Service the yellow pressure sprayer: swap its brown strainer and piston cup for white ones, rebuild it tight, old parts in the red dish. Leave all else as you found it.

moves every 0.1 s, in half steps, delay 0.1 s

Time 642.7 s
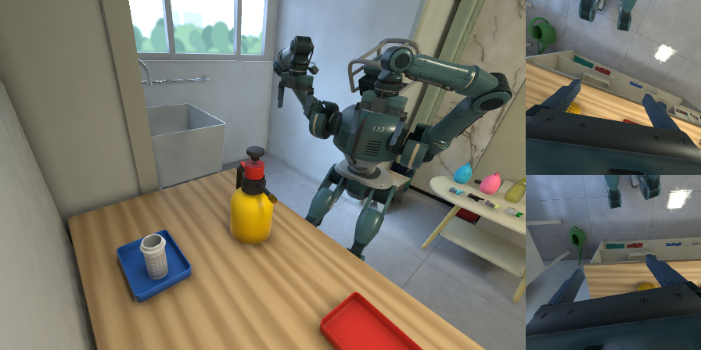C530 R534564488501600500576499436110e527532559 L589566428500600500577500436110e662527432

hold
R500496500 L500496500
R500488500e500488500 L500488500e500488500
R500476500e500474500 L500476500e500474500
R500466500e499462502 L500464500e501462498
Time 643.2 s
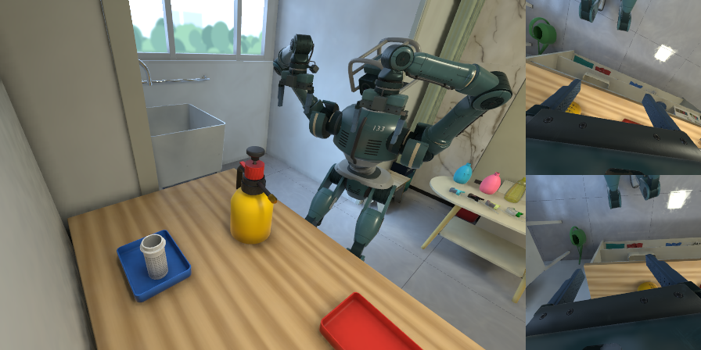C530 R534562488501600500576499436110e527532558 L589564428500600500577500436110e662526432

R500456500e500458500 L500456500e500458500
R500446500e502456496 L500448500e499456502
R500448500e502456496 L500448500e498456504
R500456500e501458498 L500454500e499458502
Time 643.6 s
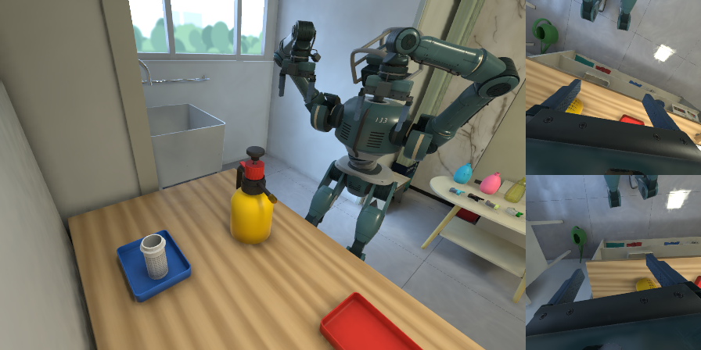C530 R534552488501600500576499436110e527523558 L589554428500600500577500436110e662518432

R500460500e500458500 L500460500e500460500
R500462500e500460500 L500462500e501460498
R500460500e500458500 L500460500e500460500
R500458500e500458500 L500458500e500458500
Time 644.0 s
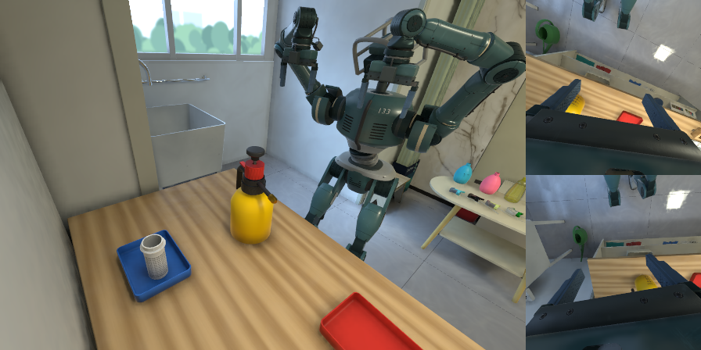C530 R534543488501600500576499436110e528514558 L589545428500600500577500436110e662509432

R500456500e500458500 L500458500e500458500
R500460500e499460502 L500460500e500458500
R500462500e499460502 L500462500e500460500
R500462500e499460502 L500462500e500460500
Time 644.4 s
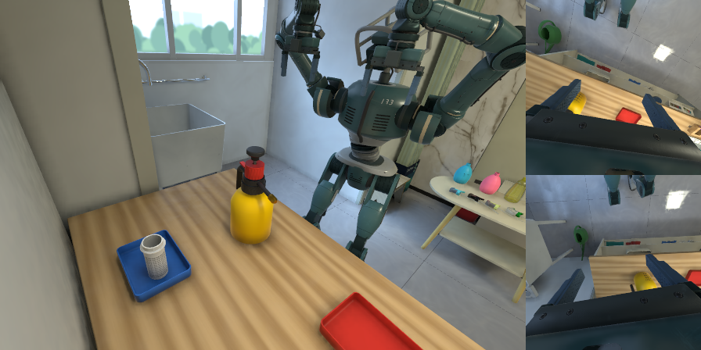C530 R534534488501600500576499436110e528505558 L589536428500600500577500436110e662500432

R500460500e500460500 L500460500e500460500
R500460500e500460500 L500460500e500460500
R500460500e500460500 L500458500e500460500
R500460500e500460500 L500460500e500460500
